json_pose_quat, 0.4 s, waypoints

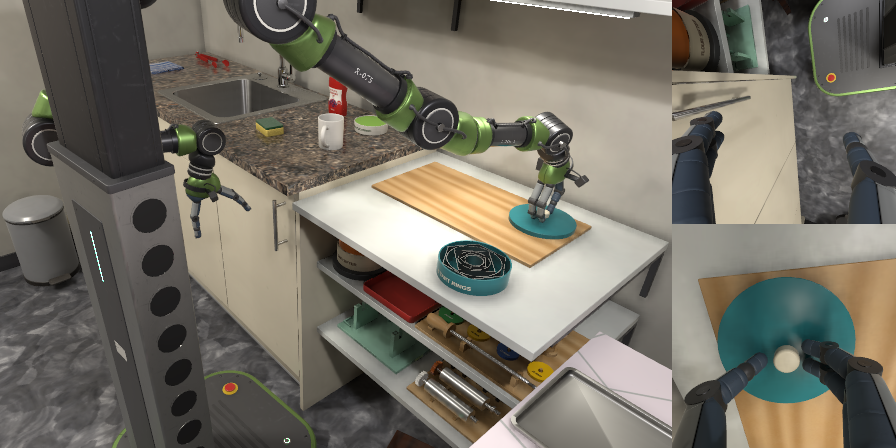R 744 -471 902, 0 0 -100, -99 10 0, 37, tips 0 -27 145, 12 27 147, -12 27 147. L 214 179 825, 34 -10 -94, -89 28 -35, 126, tips 0 75 145, 12 -74 147, -12 -74 147. Base. Camera -460 -886 1526, 63 59 -50, 70 -72 2
{"right": {"position": [0.744, -0.471, 0.902], "rotation": [0.000, 0.670, -0.743, 0.001], "gripper": 0.037, "thumb": [0.000, -0.027, 0.145], "index": [0.012, 0.027, 0.147], "middle": [-0.012, 0.027, 0.147]}, "left": {"position": [0.214, 0.179, 0.825], "rotation": [0.107, -0.584, 0.792, -0.143], "gripper": 0.126, "thumb": [0.000, 0.075, 0.145], "index": [0.012, -0.074, 0.147], "middle": [-0.012, -0.074, 0.147]}, "base": [0.000, 0.000, 0.000]}

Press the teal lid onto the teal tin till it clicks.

{"right": {"position": [0.744, -0.471, 0.899], "gripper": 0.022, "thumb": [0.000, -0.019, 0.145], "index": [0.012, 0.019, 0.147], "middle": [-0.012, 0.018, 0.147]}}
